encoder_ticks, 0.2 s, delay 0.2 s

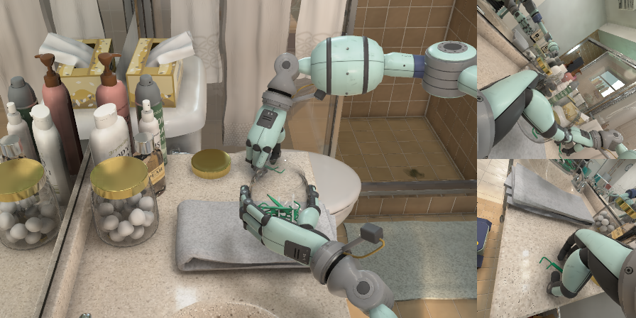R joints 78 73 -82 63 124 -72 -75, 528 -541 -5, 0 -1 -100, 54 84 -1, 14, tips 17 27 106, 18 67 107, 6 44 74, -10 40 66. L joints 55 -1 -70 88 -6 -27 145, 534 -297 140, -2 -100 1, -100 2 0, 89, tips 16 2 124, 21 -105 120, 4 -99 127, -12 -105 122. Torso joints 384. Camera 635 342 688, -4 -80 -60, -100 5 1
2932,2881,1110,2768,3460,1231,1192,14,17,27,106,18,67,107,6,44,74,-10,40,66,2670,2039,1254,3051,1976,1740,3699,89,16,2,124,21,-105,120,4,-99,127,-12,-105,122,384

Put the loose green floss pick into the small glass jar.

2929,2882,1110,2767,3461,1232,1189,6,18,32,106,18,62,108,6,43,74,-10,40,66,2672,2038,1253,3050,1978,1739,3699,74,11,-32,122,21,-88,124,5,-76,125,-10,-93,124,384
